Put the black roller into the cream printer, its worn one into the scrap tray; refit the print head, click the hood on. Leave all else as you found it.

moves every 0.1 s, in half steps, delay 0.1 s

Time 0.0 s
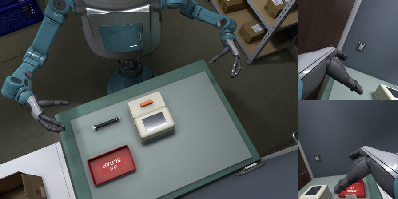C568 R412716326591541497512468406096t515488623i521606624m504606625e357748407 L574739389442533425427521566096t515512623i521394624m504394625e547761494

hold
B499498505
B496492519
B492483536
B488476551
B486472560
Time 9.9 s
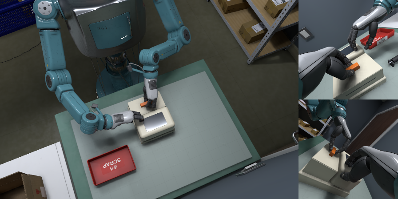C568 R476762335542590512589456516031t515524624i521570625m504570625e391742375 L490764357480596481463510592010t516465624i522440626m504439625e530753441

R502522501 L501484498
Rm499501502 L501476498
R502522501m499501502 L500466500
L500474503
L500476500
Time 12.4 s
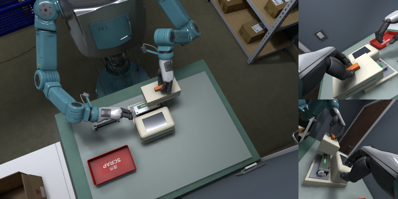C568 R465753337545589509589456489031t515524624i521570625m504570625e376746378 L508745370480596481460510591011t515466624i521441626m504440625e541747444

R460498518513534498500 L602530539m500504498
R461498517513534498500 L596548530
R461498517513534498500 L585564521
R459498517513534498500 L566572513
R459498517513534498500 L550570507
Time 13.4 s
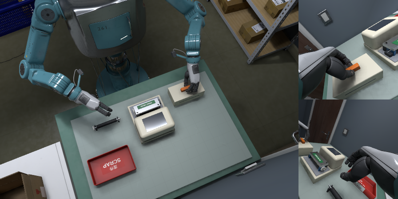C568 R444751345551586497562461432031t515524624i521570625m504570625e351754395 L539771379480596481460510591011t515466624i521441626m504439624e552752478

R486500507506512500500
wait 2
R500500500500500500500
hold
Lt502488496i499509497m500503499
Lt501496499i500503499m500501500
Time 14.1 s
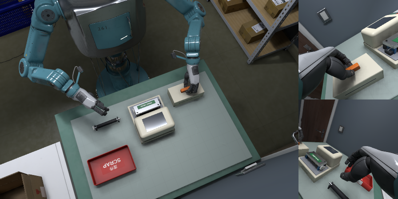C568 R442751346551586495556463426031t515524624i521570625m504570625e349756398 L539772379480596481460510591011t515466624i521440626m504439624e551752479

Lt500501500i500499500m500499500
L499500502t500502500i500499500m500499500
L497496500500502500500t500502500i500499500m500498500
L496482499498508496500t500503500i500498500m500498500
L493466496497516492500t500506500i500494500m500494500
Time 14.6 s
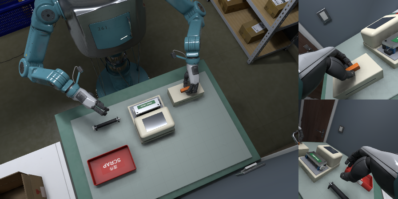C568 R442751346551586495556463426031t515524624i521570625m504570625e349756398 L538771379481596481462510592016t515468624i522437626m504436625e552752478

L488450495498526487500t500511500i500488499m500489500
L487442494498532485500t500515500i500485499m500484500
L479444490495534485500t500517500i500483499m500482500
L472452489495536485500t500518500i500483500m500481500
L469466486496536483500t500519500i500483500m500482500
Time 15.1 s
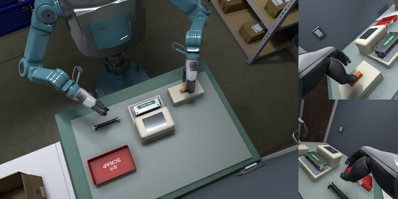C568 R442751346551586495556463426031t515524624i521570625m504570625e349756398 L534759377488598482487516598051t515485625i522420625m504418625e556746474

L466478484498536485500t500519500i500483500m500482500
L462490483496534486500t501519498i500484499m500485500
L458496482495534485500i500488499m500490500
L456500480496536483500
L455502479496536483500
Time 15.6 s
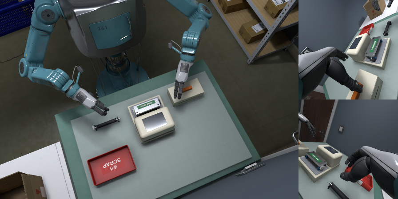C568 R442751346551586495556463426031t515524624i521570625m504570625e349756398 L525755373497598482522519596096t515511623i522394624m504395625e556743466

L452504479495536485500
L452504479495536485500
L453502480496534483500
L453502480498534485500
L453504480498536485500
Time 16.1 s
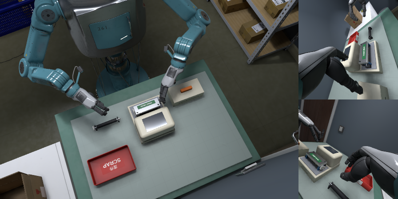C568 R442751346551586495556463426031t515524624i521570625m504570625e350756398 L512755367506597478557515581096t515512623i522396625m504394625e552742454

L453504480495536485500
L453504480495534485500
L455504479495534485500
L455504479496536483500
L453504480496534483500
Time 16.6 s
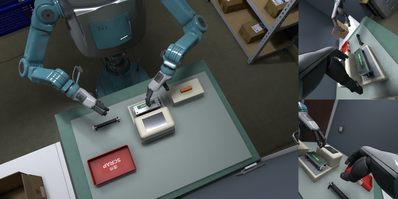C568 R442751346551586495556463426031t515524624i521570625m504570625e350756398 L501756361512595472579509560096t515512623i522396625m504394625e548741446

L459502483496530486500
L467502487496526489500
L477502490498520493500
L484502494500512494500
L493500496
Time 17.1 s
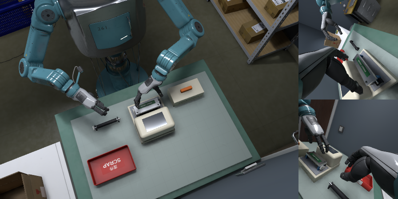C568 R442751346551586495556463426031t515524624i521570625m504570625e349756398 L492757357514593466592500540096t515512623i522396625m504394625e543738437

hold
L500500500
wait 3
L499498502
hold
L499498502
hold
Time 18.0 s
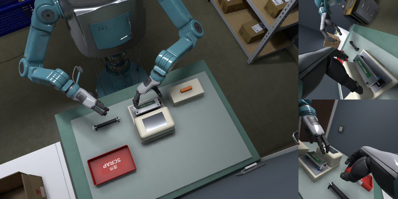C568 R442751346551586495556463426031t515524624i521570625m504570625e349756398 L491757357515593466592500539096t515512623i522396625m504394625e542737436

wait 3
Lt500501500i500497499
Lt500507498i500490496m500495498
Lt499514493i500482490m500487493
Lt500520487i499480487m500480487
Lt501518486i500483486m500481486
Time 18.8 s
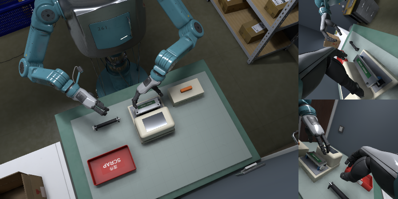C568 R442751346551586495556463426031t515524624i521570625m504570625e349756398 L491757357515593466592500539096t515521619i522384620m504386622e542737436

Lt499511489m500487489
Lt500505494
hold
hold
L497522497500502500500t500496505i500506505m500505505
L494542492
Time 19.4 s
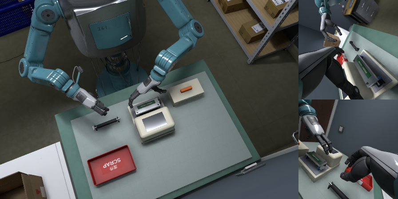C568 R442751346551586495556463426031t515524624i521570625m504570625e349756398 L491757357515593466592500539096t515536606i522370607m504370608e542737436

L492552491499502502500t500496504m500506504
L491550492i500501501m500502500
L494544495t500495502i500504502m500503501
L497538497t500498501i500501500m500499500
L500534500t500496501i500505502m500502501
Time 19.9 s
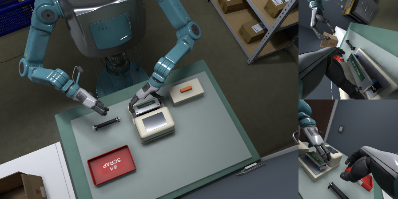C568 R442751346551586495556463426031t515524624i521570625m504570625e349756398 L490769355514593465593500538096t515530612i521377613m504376613e539743438

L500528500t500492505i499507504m500504502
L500518500t500488506i499510505m500506502
Lt500490506
L500502500t500495503i500503502m500502501
Lt501501500i501499500m500499500
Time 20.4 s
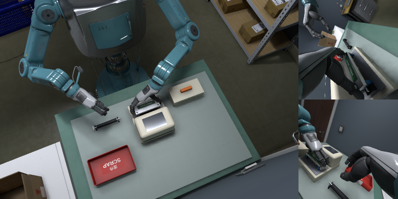C568 R442751346551586495556463426031t515524624i521570625m504570625e349756398 L490774355514593465593500538096t514524615i520384616m504381615e539745439

Lt501501500i501500501m500499501
Lt500499501i500503502m500501502
Lt500496502i500505503m500503503
Lt500493503i500506503m500504503
Lt501491503i501507503m500504502
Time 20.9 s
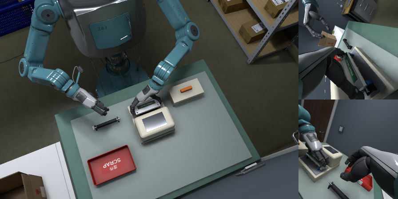C568 R442751346551586495556463426031t515524624i521570625m504570625e349756398 L489774355514593465593501538096t515524616i520384617m504382617e539745439

Lt501490504i501508504m500504502
Lt501490504i501509504m500504501
Rt500502500i500498500m500498500 L500500500t500490504i500510504
Rt500505499i500497499m500499499 L500490500t500488505i500511505m500505502
R500498500t500502500i500498500m500498500 L502476501t500487505i500512505m500505502
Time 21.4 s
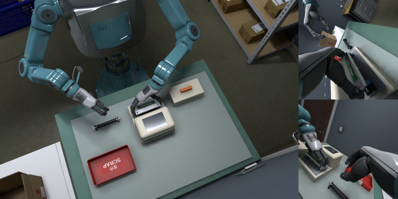C568 R442751346551586495556463426029t515525624i521569625m504569625e349756398 L489774355513593465593501538096t515522617i521385618m504385619e539745439

R500496500 L502466501t500485505i500512505m500506502
L503462503t500483506i500513505
R500498500t500499500 L508448507
R504498501 L518438513
R525506508499506502500 L545442521
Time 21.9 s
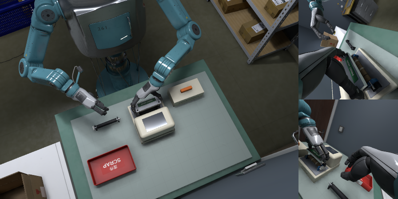C568 R442750346551586495556463426026t515526624i521568625m504568625e350755398 L490765356514593465593500538096t515522618i521385619m504386620e541741438

R552518516500510503500 L576456529
R580524524500514506500 L594472535
R596524530500518506500 L602486536
R603524534499522504500 L603492534
R606524534499522504500 L600492534
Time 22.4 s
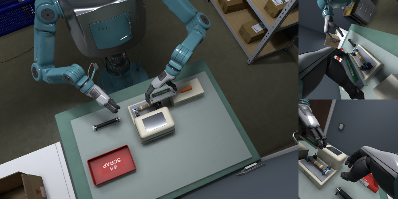C568 R459755351547588490549465420027t515526624i521567625m504568625e372765398 L512755365514593465593501538096t515522618i521386619m504386620e554735450

R600522532499520504500e610518514 L594492532
R588520529499518504500e583500496 L584494528t501482505i499512504
R567514521499514504500e554488481 L564494521
R546510514499510504500e534484479 L543496514
R523506507e516490488 L520498507
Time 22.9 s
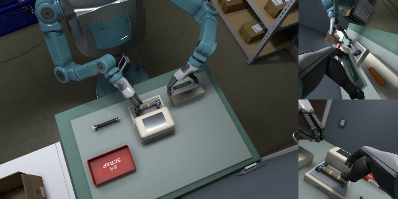C568 R481760359542589483537466414027t515526624i521567625m504568625e390766398 L532753372513593465593501538096t516521618i521385619m504386620e560733460

hold
L500500500
hold
hold
hold
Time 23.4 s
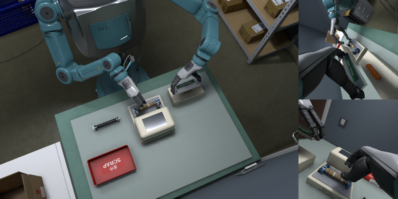C568 R483761359540590482536466413027t515526624i521567625m504568625e392764397 L535753373514593465593500538096t516521618i521385619m504386620e561732461

R511524499e489494491 Lt499484505m500507502
R520548499500500497500e488496492
R520554496e492504503
R517550496e498508511
R511542494
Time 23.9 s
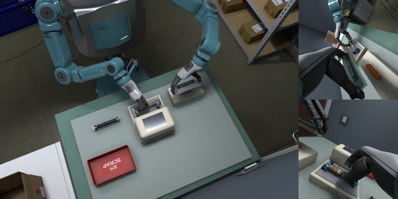C568 R487771359541589481535466413027t515526624i521567625m504568625e391764397 L535753373514593465593500538096t516521618i521385619m504386620e561732461

R505536494
R501522496
R500508497
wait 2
Rt500505500i500495500m500495500
hold
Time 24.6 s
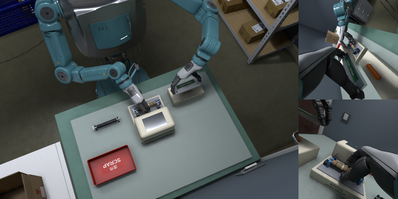C568 R488776358542589482535466413027t515526624i521567625m504568625e390765398 L535753373514593465593500538096t516521618i521385619m504386620e561732461

Ri500495500m500495500
Rt500504500i500495500m500495500
Rt500504500i500495500m500495500 Lt498483505i500512504
Rt500499500i500494500m500495500
Rt500502499i500498499m500500499
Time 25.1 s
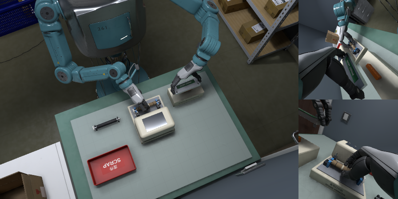C568 R488776358542589482535466413015t515531625i521560626m504561626e390765398 L535753373514593465593500538096t515521618i521385619m504386620e561732461

Rt501507498i500497498m500499499
Rt501512497i500495498m500499499
Rm500497499
Ri499494498
Ri499493497m500496498
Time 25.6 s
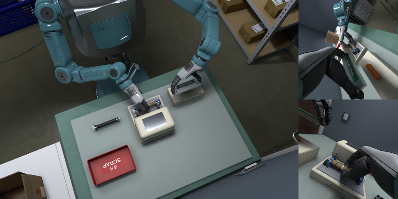C568 R488776358541589482535466413013t515532624i522560626m504561625e390765398 L535753373514593465593500538096t515521618i521385619m504386620e561732461

hold
Rt501510497i500493498
Lt500484505
R500486500
R500464500
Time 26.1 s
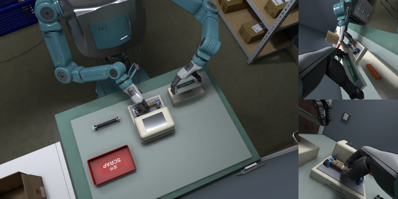C568 R488776358541589482535466413013t515532624i521559625m504560625e390765398 L535753373514593465593500538096t515521618i521385619m504386620e561732461

R498444499
R491438498
R472446489
R444462475e457486476
R420478467e428486479
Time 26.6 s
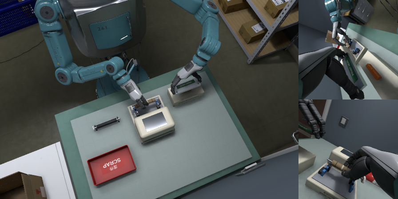C568 R486763357542589481535465413013t515532624i521559625m504560625e391763394 L535753373514593465593500538096t515521618i521385619m504386620e561732461

R407488461e411488486 Lt501483505
R401496458e403486495
R399500457e399480500
R404500448
R414504438
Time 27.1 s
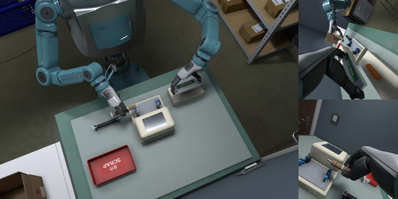C568 R462760346542589482535465413013t515532624i521559625m504560625e368759391 L535753373514593465593500538096t516521618i521385619m504386620e561732461

R434508421503500503500
R457514407506502502500
R480516395509502502500
R496518393509502502500
R504520392507502504500
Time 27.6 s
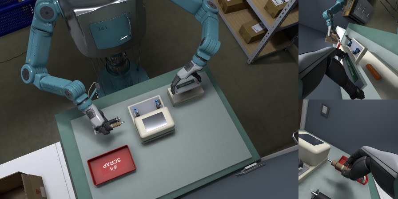C568 R447763324540590485535470412013t515532624i521559625m504560625e358751387 L535753373514593465593500538096t516521618i521385619m504386620e561732461

R506522393507502504500
R506520396506502502500
R506518405506502502500
R506514423506500502500
R505510446
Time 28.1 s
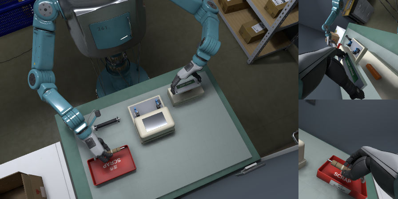C568 R448768297538592491535477409013t515532624i521559625m504560625e372743376 L535753373514593465593500538096t516521618i521385619m504386620e561732461

R504508469
R502504486
hold
hold
hold
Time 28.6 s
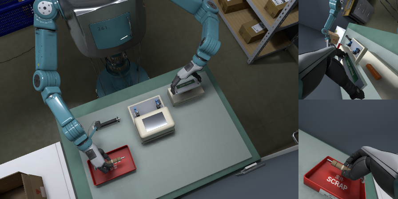C568 R449770289537592493535478409013t515532624i521559625m504560625e379739372 L535753373514593465593500538096t516521618i521385619m504386620e561732461

R502518494
R503536487502498501500 Lt499484505
R505544488
R502540491
R501538496
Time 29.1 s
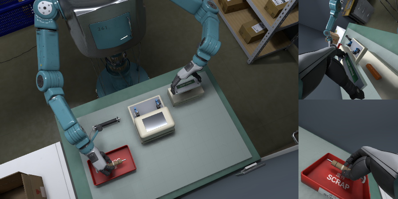C568 R449777287537593494536479409013t515532624i521559625m504560625e383739372 L535753373514593465593500538096t516521618i521385619m504386620e561732461

R498536499
R500534500
R500532500
R500520500
hold
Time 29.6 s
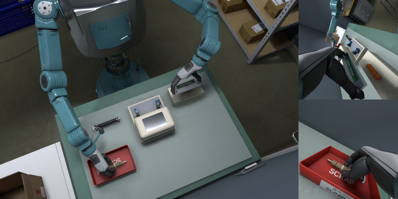C568 R449786286537593493536479409013t515532624i521559625m504560625e387740373 L535753373514593465593500538096t516521618i521385619m504386620e561732461

hold
R500498500t500508498i499495498m500498499
Rt500503500i500498500m500499500
R500496500t500499500i500501500m500501500
R499492502t500499500i500501500m500501500
R497474503t500498500i500502500m500502500
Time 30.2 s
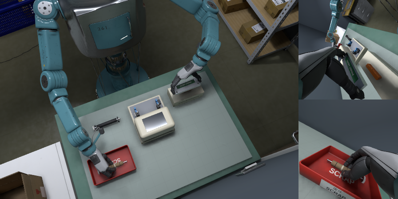C568 R449786286537593493536479409015t515530625i521560626m504561625e386740373 L535753373514593465593500538096t516521618i521385619m504386620e561732461

R496454507t500498500i500503500m500503500
R493434523t500495500i500507500m500506500e449496501
R487428545497498500500t500496500e432504507
R479446572496498499500
R474470591494500498500
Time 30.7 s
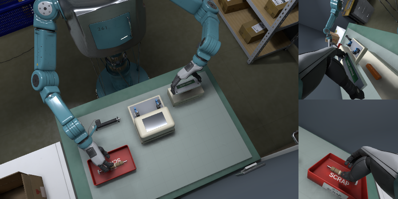C568 R447770295537592491536477410026t515526625i521567625m504567625e372742375 L535753373514593465593500538096t516521618i521385619m504386620e561732461

R471488603493500496500
R472494605493500496500
R472496605494500498500
R471496603494498498500
R474498594494498498500
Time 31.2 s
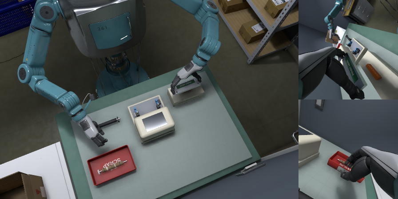C568 R439768322539591485535470411027t515526624i521568625m504568625e351749390 L535753373514593465593500538096t516521618i521385619m504386620e561732461

R477498584494500498500
R483498565496500499500
R489500543
R494500522
R498500506500500500500
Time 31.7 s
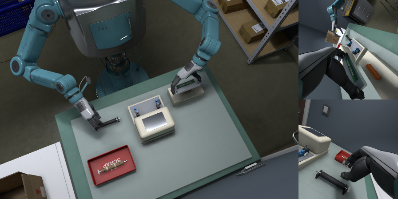C568 R435767337540590482535466413027t515526625i521568625m504568625e343751398 L535753373514593465593500538096t516521618i521385619m504386620e561732461

R500500500
hold
R503504500
R507520504
R512540511498498499500
R518550513e508520518
